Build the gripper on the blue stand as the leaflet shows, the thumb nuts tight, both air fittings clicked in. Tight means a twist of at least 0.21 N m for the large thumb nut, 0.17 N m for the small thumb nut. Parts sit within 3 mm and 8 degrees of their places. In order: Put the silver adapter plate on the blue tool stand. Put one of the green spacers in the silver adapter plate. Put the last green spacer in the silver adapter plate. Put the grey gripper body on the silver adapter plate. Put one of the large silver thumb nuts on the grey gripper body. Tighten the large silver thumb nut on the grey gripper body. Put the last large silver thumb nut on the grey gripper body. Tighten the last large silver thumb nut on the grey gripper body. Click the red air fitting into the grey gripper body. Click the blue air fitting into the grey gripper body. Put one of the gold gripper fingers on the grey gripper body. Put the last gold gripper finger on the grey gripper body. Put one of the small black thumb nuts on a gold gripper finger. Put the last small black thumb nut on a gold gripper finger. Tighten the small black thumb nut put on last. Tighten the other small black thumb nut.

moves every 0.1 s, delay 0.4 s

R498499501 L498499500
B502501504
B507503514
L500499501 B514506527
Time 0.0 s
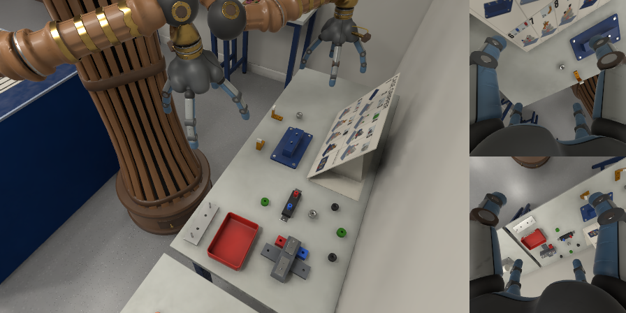C551 R477624390510599506597492479195t500390679i609500679m500609679r391500679e369568364 L590648479506599490475492404195t500610679i610500679m500390679r390500679e491586444

B521509540
B528512551
B533514561
R501500501 B536516568
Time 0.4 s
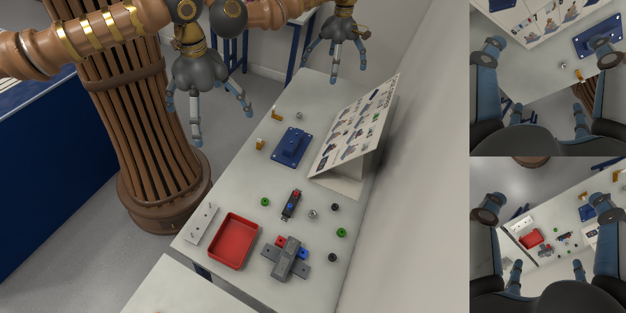C551 R483623392510599507598492483195t500390679i609500679m500609679r391500679e378568361 L593647486506599491479492403195t500610679i610500679m500390679r390500679e496586447

B537518573
B538519575
B538518574
B537517571
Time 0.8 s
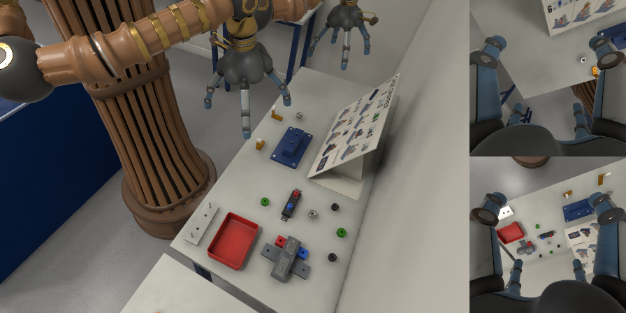C551 R515624402508599509600492500195t500390679i609500679m500609679r391500679e415568354 L606648514507599492497492400195t500610679i610500679m500390679r390500679e517586459

B534515565
B529513557
B524511547
L496497499 B518508535
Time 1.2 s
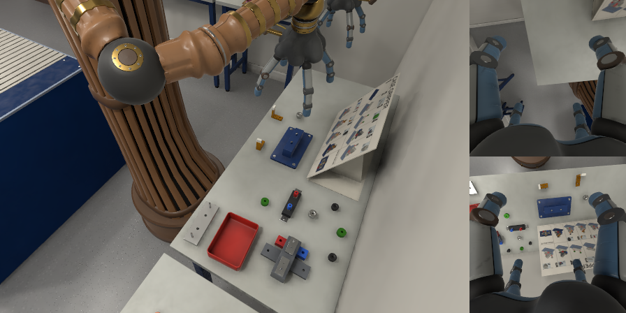C551 R549624425506599510597492522195t500390679i609500679m500609679r391500679e463568354 L614648554509599493519492402195t500610679i610500679m500390679r390500679e538586480

B511504521
B504502508
hold
hold
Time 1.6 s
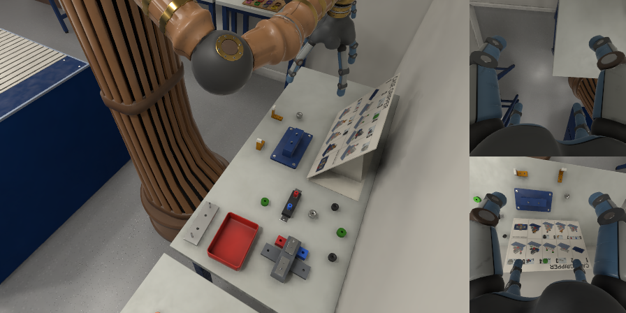C551 R569624443504599510593493536195t500390679i609500679m500609679r391500679e493568360 L614648579510599495533492406195t500610679i610500679m500390679r390500679e550586495

hold
hold
hold
R499499500 L499499500
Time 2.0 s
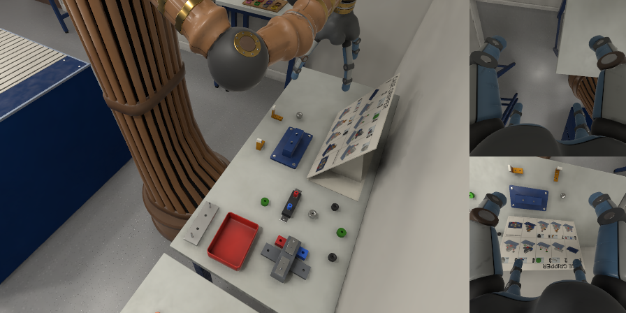C551 R569623444504599511592492538195t500390679i609500679m500609679r391500679e496568361 L613648582510599495534492406195t500610679i610500679m500390679r390500679e551586497

hold
Re502502500 Le502503499
Re503505500 Le503506499
Re504506500 Le504507500
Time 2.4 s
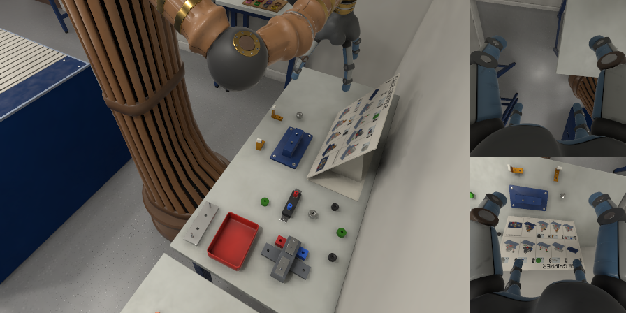C551 R570624445504599511592492538195t500390679i609500679m500609679r391500679e496568361 L613648582510599495534492406195t500610679i610500679m500390679r390500679e551586497

Re505506500 Le505507500
Re505507500 L499498500e505508500
R499498500e505508500 Le505510499
Re506509500 Le506511499
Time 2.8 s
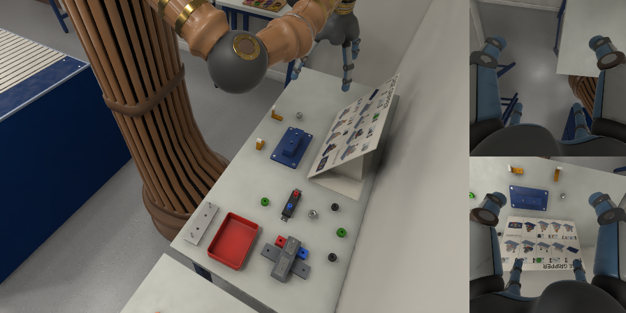C551 R570623444504599511592492537195t500390679i609500679m500609679r391500679e497569361 L613648582510599495534492406195t500610679i610500679m500390679r390500679e552589497

Re506510500 Le507512499
Re506510500 Le507512500
Re506510500 Le507512500
Re506510500 Le507513500
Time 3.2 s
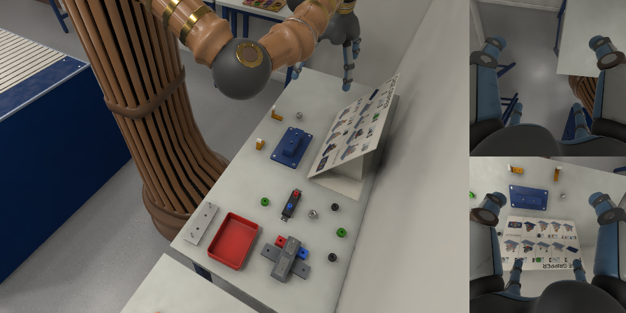C551 R570623444504599511592492538195t500390679i609500679m500609679r391500679e499573360 L613648582510599495534492406195t500610679i610500679m500390679r390500679e553593496

Re506510500 Le507513500
Re506510500 Le507512500
Re506510501 Le507512501
Re506510501 Le507512501
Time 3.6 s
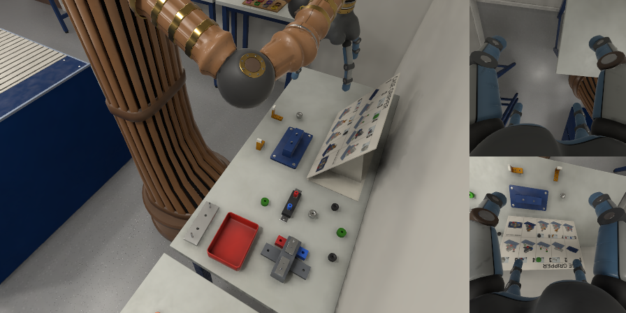C551 R570623444504599511592492538195t500390679i609500679m500609679r391500679e501578360 L613648582510599495534492406195t500610679i610500679m500390679r390500679e556599496

Re506510501 Le507511501
R498500500e506510501 Le507511501
R498500500e506509501 Le507511501
Re506509501 Le507511501
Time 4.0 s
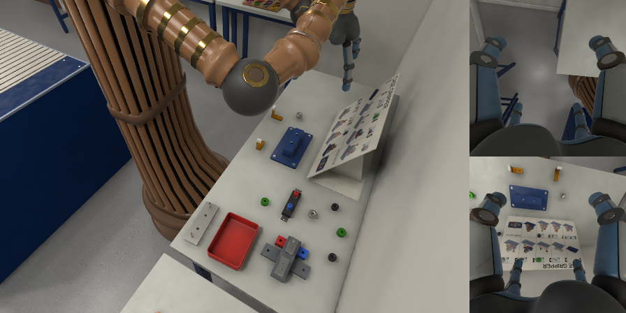C551 R570623444504599511592492537195t500390679i609500679m500609679r391500679e503582360 L613648582510599495534492406195t500610679i610500679m500390679r390500679e559605496

Re505508501 L498500499e506509501
Re504506501 Le504507501
Re503504501 Le503505501
R498500499e502504501 Le503504501
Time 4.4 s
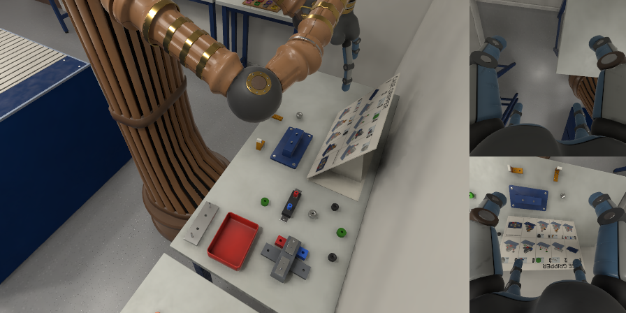C551 R570623444504599511592492537195t500390679i609500679m500609679r391500679e505587360 L613648582510599495534492406195t500610679i610500679m500390679r390500679e562610497

hold
hold
R498500500
hold
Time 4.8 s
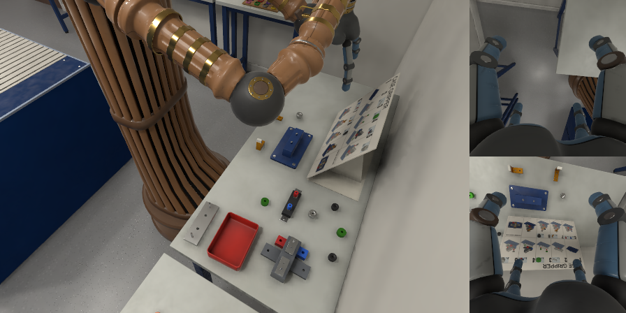C551 R570623444504599511592492537195t500390679i609500679m500609679r391500679e506589360 L613648582510599495534492406195t500610679i610500679m500390679r390500679e563613497

hold
hold
hold
L498501500502501501500
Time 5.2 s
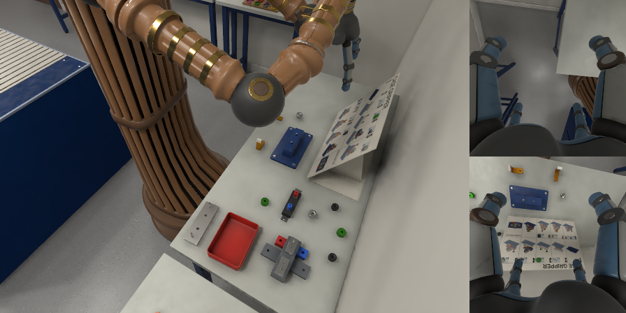C551 R570623444504599511592492537195t500390679i609500679m500609679r391500679e506589360 L613648582510599495534492406195t500610679i610500679m500390679r390500679e563613497

L497505500505503502500
L496508501508506503500e491512493
L494510502510509505500e487515491
L494511502513511507500e482519490
L494511501516512507500e477522488
L496509499519514507500e472525486
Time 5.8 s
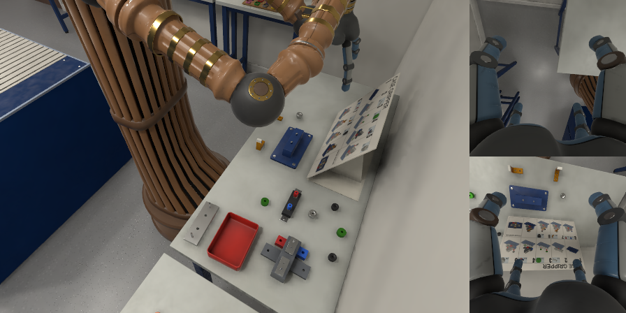C551 R570624444504599511592492537195t500390679i609500679m500609679r391500679e507589360 L613650582508600500531497405195t500610679i610500679m500390679r390500679e561616496

L498505495520516507500e469525485
L501500488518516506500e468523485
L503494481516514503500e470520485
L504490477514511501500e471516485
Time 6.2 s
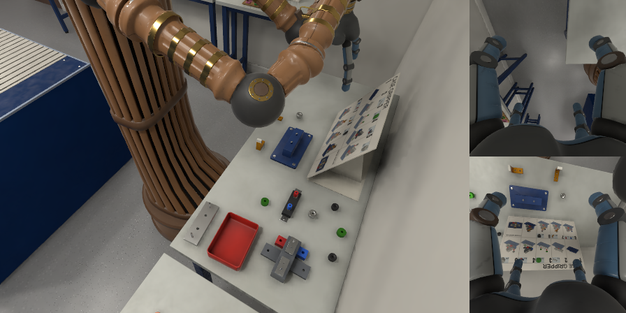C551 R570624444504599511592492537195t500390679i609500679m500609679r391500679e507589360 L610655584500598520514520403195t500610679i610500679m500390679r390500679e551625491

L505488475512510499500e474513486
L505488475510510499500e476511488
L504489477509509499500e478510491
L504490480508507498500e481508493
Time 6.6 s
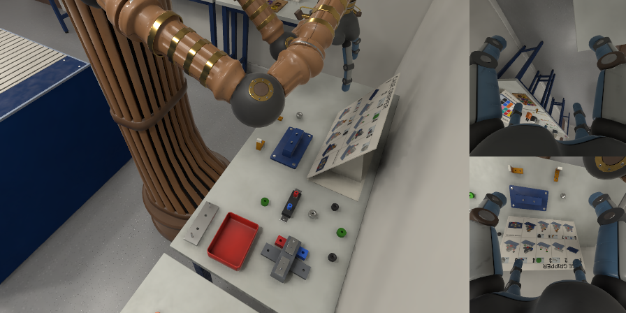C551 R570624444504599511592492537195t500390679i609500679m500609679r391500679e507589360 L612654579501589545490545411195t500610679i610500679m500390679r390500679e537634484

L502491483506506498500e485507494
L501493487505505499500e489505496
L500495491503503499500
L500497495
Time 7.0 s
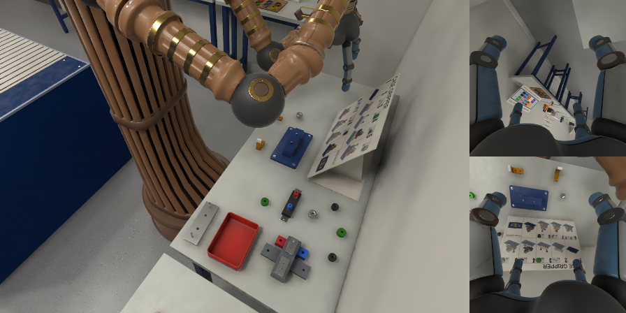C551 R570623444504599511592492537195t500390679i609500679m500609679r391500679e507589360 L615649569510581557479558421195t500610679i610500679m500390679r390500679e527639480

hold
hold
hold
L498499500
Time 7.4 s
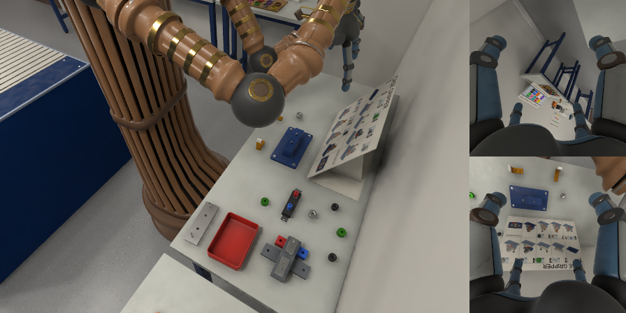C551 R570623444504599511592492537195t500390679i609500679m500609679r391500679e507589360 L616646564515578561476563426195t500610679i610500679m500390679r390500679e523641479

hold
L497499500
L496498500
hold
hold
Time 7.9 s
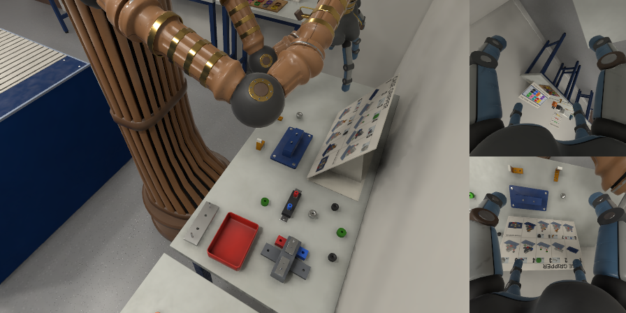C551 R570624444504599511592492537195t500390679i609500679m500609679r391500679e507589360 L616646564515578561476563426195t500610679i610500679m500390679r390500679e523641479

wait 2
L499498500
L500497500501501500500
L500495500
L501494500501501500500
L502492500501501499500e503500503
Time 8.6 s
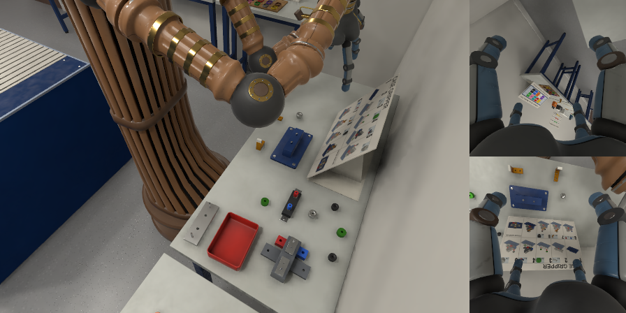C551 R570624444504599511592492537195t500390679i609500679m500609679r391500679e507589360 L615646564515578561476563426195t500610679i610500679m500390679r390500679e523641479

L503491500502502499500e502501505
L503490500502502499500e503501504
L504489500502502499500e504500504
L504487500503502499500e504500505
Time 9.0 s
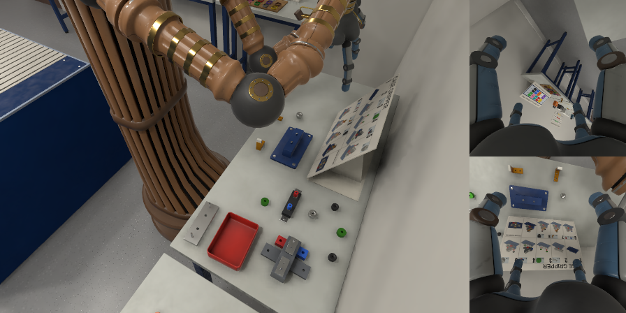C551 R570624444504599511592492537195t500390679i609500679m500609679r391500679e507589360 L616644564516577562475564427195t500610679i610500679m500390679r390500679e524641480

L505486500503503499500e504501505
L505485500503503498500e504501505
L506483499504503498500e504501506
L506482499504504498500e504501507
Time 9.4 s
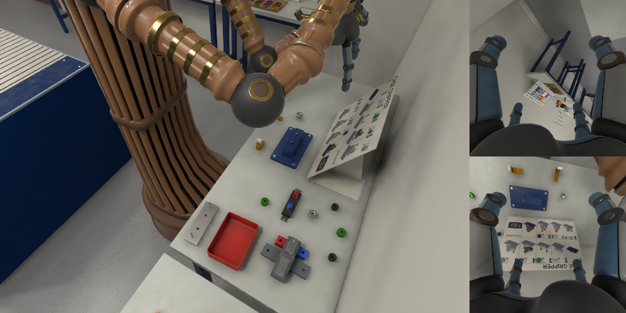C551 R570624444504599511592492537195t500390679i609500679m500609679r391500679e507589360 L618640564519575564474566430195t500610679i610500679m500390679r390500679e525641482

L506482498504504499500e504501507
L507481498505504499500e505501508
L507480497505504498500e504501509
L506479497505505498500e504502509
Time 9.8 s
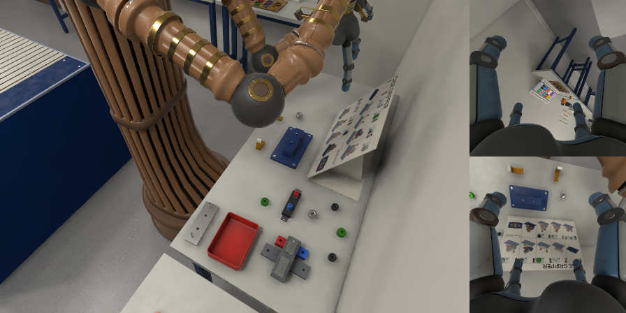C551 R570624444504599511592492537195t500390679i609500679m500609679r391500679e507589360 L622633564523571566472570435195t500610679i610500679m500390679r390500679e526642484

L506478496506505499500e504502509
L506478495506505499500e504502510
L507478493506506499500e503502510
L506479493507506499500e503503511
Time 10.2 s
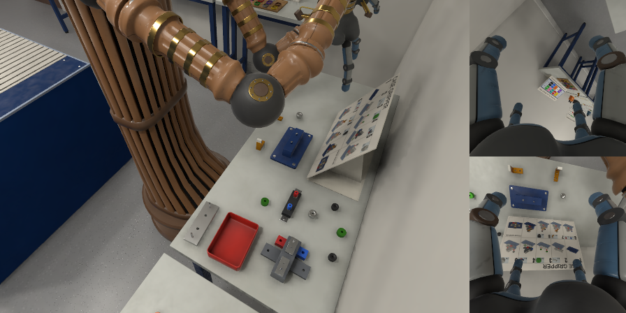C551 R570624444504599511592492537195t500390679i609500679m500609679r391500679e507589360 L625625563528566569469575441195t500610679i610500679m500390679r390500679e528643488

L505479492507505499500e503503511
L505479491507506499500e503503512
L505479489507506499500e502503512
L504480488508507500500e502503512
